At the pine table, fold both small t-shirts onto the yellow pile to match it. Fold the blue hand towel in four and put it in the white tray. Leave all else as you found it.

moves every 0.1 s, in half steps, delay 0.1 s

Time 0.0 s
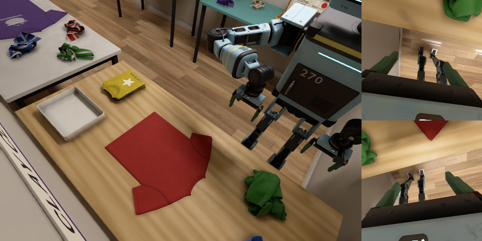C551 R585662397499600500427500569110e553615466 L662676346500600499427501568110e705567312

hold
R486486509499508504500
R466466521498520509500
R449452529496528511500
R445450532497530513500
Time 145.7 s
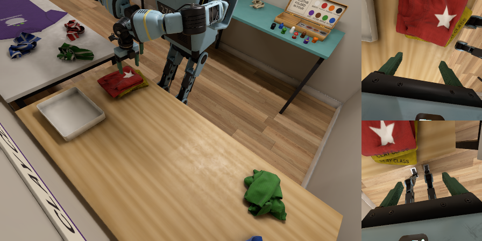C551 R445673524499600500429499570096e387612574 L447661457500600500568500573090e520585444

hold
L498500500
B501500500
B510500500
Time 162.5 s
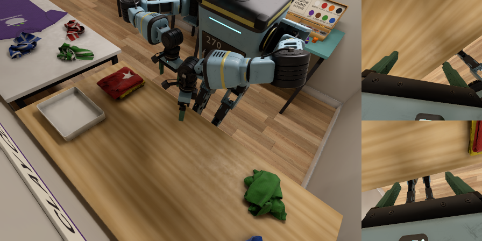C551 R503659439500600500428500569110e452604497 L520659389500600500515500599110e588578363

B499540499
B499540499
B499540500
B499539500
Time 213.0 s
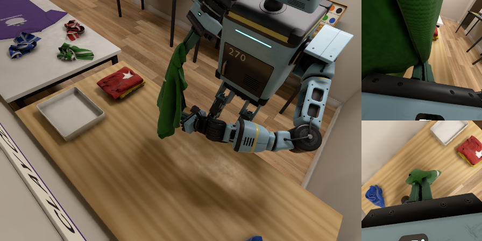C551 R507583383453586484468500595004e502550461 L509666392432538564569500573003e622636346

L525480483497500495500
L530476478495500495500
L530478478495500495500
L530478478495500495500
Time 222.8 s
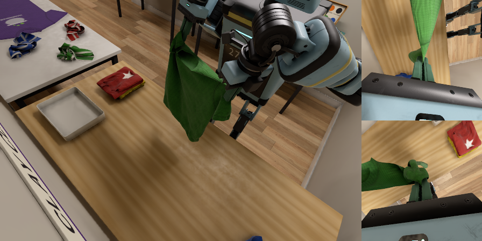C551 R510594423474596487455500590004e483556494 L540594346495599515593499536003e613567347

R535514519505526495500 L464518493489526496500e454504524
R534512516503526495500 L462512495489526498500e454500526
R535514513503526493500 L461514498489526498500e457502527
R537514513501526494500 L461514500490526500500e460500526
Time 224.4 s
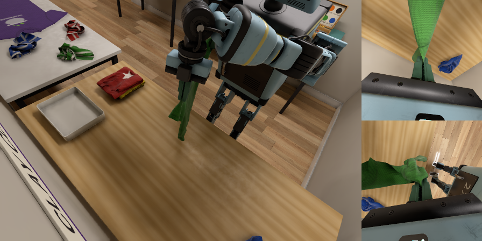C551 R542602428483598506532500595004e497544478 L508601352494599486592500460003e585569368

R535500491500526500500e516500466 L469500527491526506500
R534500489500526500500e518500466 L469500529491526506500
R534500487500526500500e513506465 L471500530491526506500
R534500485500526500500 L472500532491526508500
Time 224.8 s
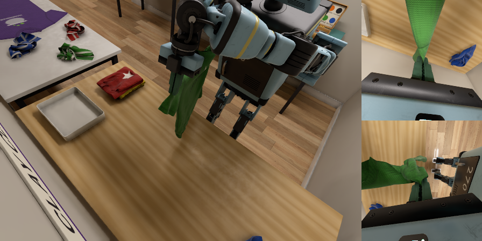C551 R549602426484598509550500587004e500544471 L501601358487597480582500443003e583569371

R530500486500524500500 L475500529493526507500
R519498492500516500500 L486498519495516505500
hold
R500500500
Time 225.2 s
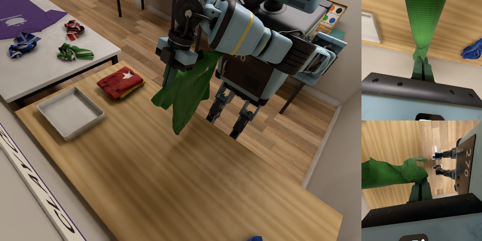C551 R554602424486598511562500579004e503543467 L497601363480595478573500432003e583569371

hold
hold
hold
hold
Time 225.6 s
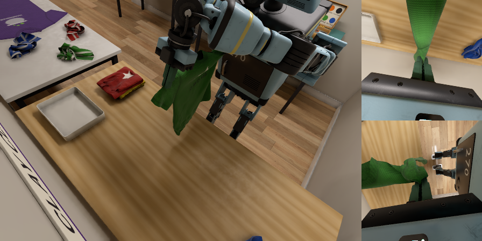C551 R554602424486598511562500579004e503543467 L497602363480595478573500432003e583569371

hold
hold
Re490516490
Re481534477
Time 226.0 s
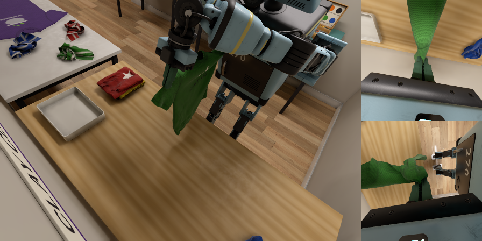C551 R554602424486598511562500579004e503544467 L497601363480595478573500432003e583569371

Re479536478
hold
hold
hold
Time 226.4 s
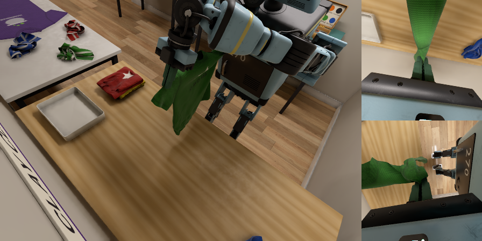C551 R554601424486598511562500579004e500549464 L497601363480595478573500432003e583569371

hold
B501497500
B503492500
B504487500
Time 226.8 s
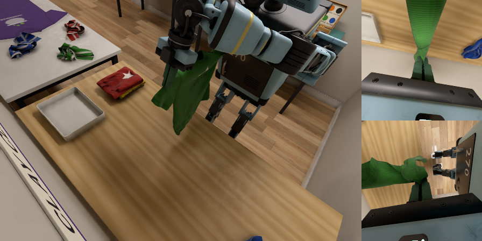C551 R554602424485598511562500579004e499549464 L497601363480595478573500432003e581569372

R496500503500502498500 B506482500
B507478500
B508474500
B509471500
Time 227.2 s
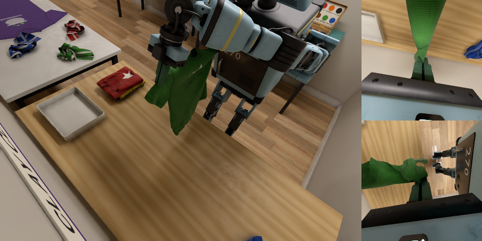C551 R546602428486598511562500578004e490549468 L489601367480595478573500432003e573569376

B511468499
B512465499
B512464500
B512463500
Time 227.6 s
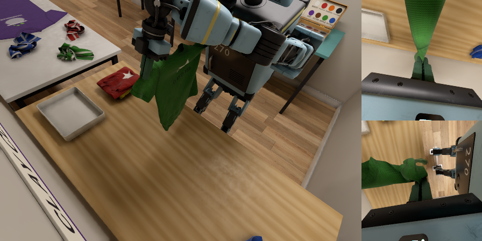C551 R532602434486598511562500578004e476549475 L475601373480595478573500432003e559569382

B512462500
B512462500
B512464500
B511466499
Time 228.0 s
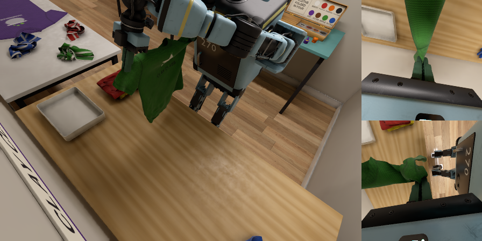C551 R515602443486598511562500578004e461549482 L458601382480595478573500432003e543569390

B510468499
R502500500 B510470500
B509474500
B507478500
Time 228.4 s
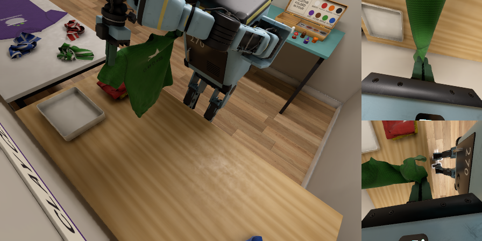C551 R504602448486598511562500578004e448549488 L447601387480595478573500432003e531569395

B506482500
B504486500
B503491500
hold
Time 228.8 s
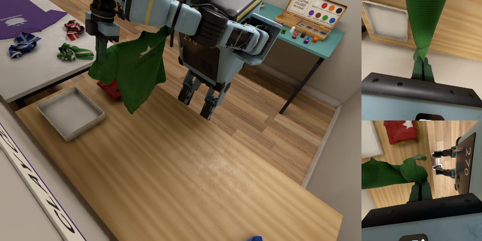C551 R497602451486598511562500578004e442549491 L439602390480595478573500432003e525569398

hold
hold
hold
hold
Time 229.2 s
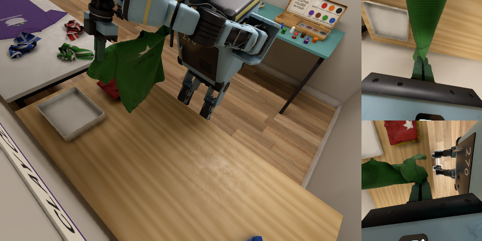C551 R497602451486598511562500578004e442549491 L440601390480595478573500432003e525569398

hold
hold
hold
hold
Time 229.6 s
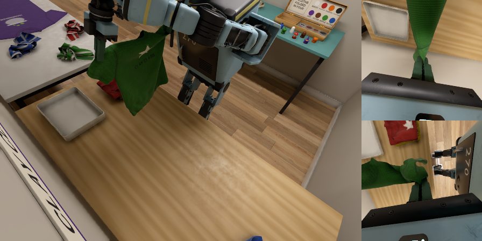C551 R496602451486598511562500578004e442549491 L439602390480595478573500432003e525569398

hold
hold
hold
hold
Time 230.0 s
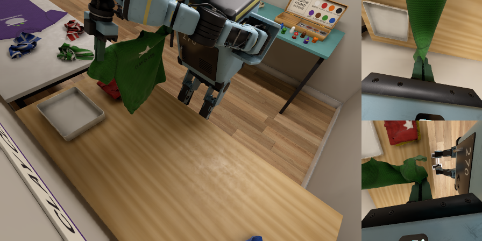C551 R496602451486598511562500578004e442549491 L439602390480595478573500432003e525569398

hold
hold
hold
hold
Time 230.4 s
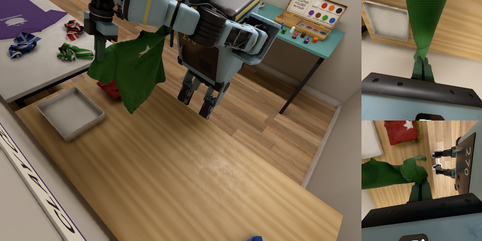C551 R496602451486598511562500578004e442549491 L439601390480595478573500432003e525569398

hold
hold
hold
hold
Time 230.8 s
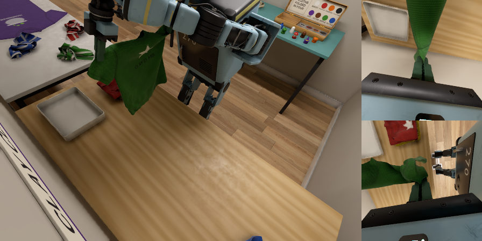C551 R496602451486598511562500578004e442549491 L439601390480595478573500432003e525569398

hold
hold
hold
hold
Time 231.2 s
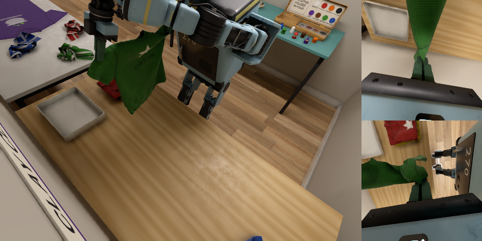C551 R496602451486598511562500578004e442549491 L439601390480595478573500432003e525569398

hold
hold
hold
hold
hold
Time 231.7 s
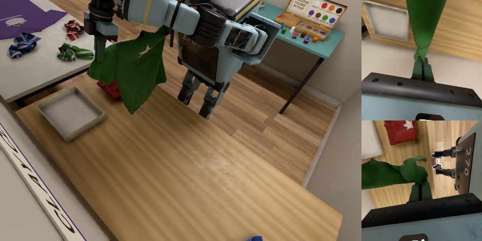C551 R496602451486598511562500578004e442549491 L439601390480595478573500432003e525569398

hold
Re497506496
Re491522486
Re487538474
Re487546468
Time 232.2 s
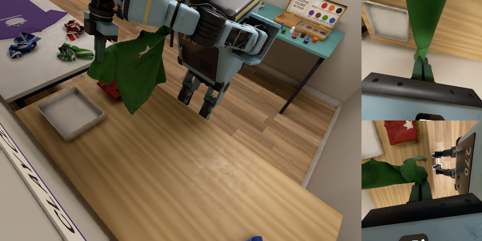C551 R496602451486598511562500578004e441553488 L439601390480595478573500432003e525569398

Re488546470
R502504500e492546471 L502504500
R505510497e500536471 L507510496502500498500
R511518492e504522479 L511516492504500497500
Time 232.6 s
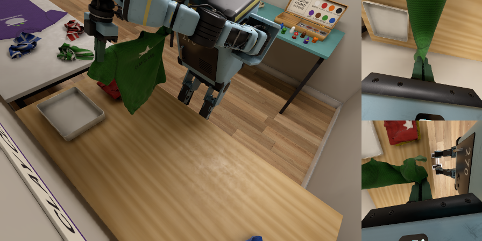C551 R497602451486598510562501578004e439562482 L440601390480595478573500432003e526569398

R513528491e504522479 L512532489
R513522491 L512522487504500497500
R513522491500498500500 L512520489504500497500
R514524489 L514522489504500497500
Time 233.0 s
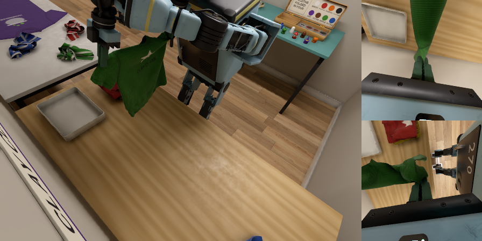C551 R499607449486598511562500578004e440566478 L442607388482597481573500432003e527572393

R519528484 L517528484504502499500
R522530479 L522532479506502499500
R526532476 L526532476
R526532478 L524532477504500501500
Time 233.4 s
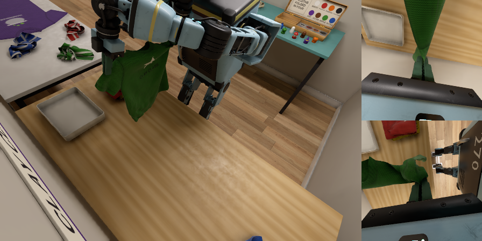C551 R503613445486598511562500579004e443568473 L446613384483597484573501431003e532576387

R524532479 L524532477504500501500
R524532479 L524532479504500501500
R524532479 L524532479504500501500
R524532479 L524532477504500501500e525512474
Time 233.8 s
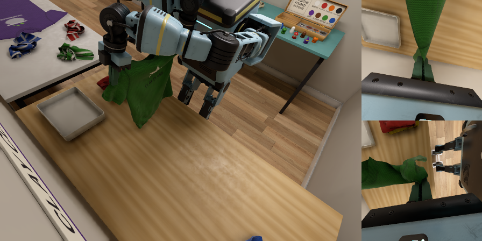C551 R508620440486598511561500579004e448572468 L451620379482598487573504432003e538580380

R524532477 L524532477506500499500
R524532479 L524532477
R524532479 L524534477504500501500
R524532479 L524532479504502501500
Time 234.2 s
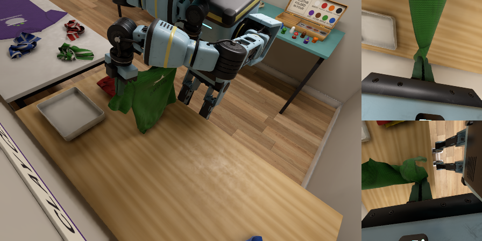C551 R514628435486598511562500579004e453575463 L457628374482598491573507432003e544584375

R526532476 L524530477504502501500
R526532478 L522532477504500501500
R524532479 L524534477504500499500
R524534479 L524532479504500499500
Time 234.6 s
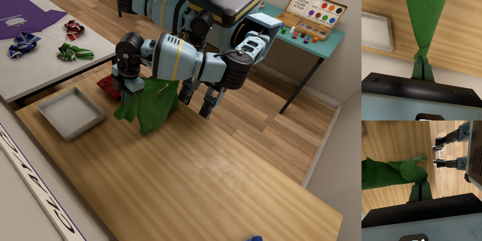C551 R519634431486598511562500579004e458579458 L462634370482598493573509432003e549588371

R524532479 L524532479504500501500
R524532479 L524532477504500501500
R524532479 L524532477504500501500
R523528481e522528485 L520526480504500501500e522510489
